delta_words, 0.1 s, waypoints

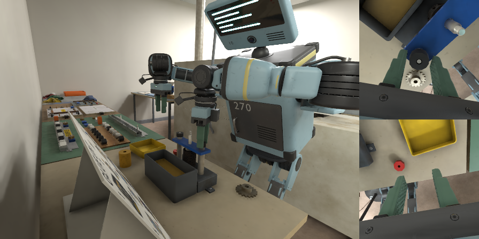R -84 161 845, 0 100 0, -60 0 80, 39. L 78 214 569, -2 100 1, 42 0 91, 36. Base. Camera 369, 0 24 97, 100 -2 0

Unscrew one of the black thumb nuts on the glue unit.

R right 0 tipaway 0 L right 0 ccw 1 close 20
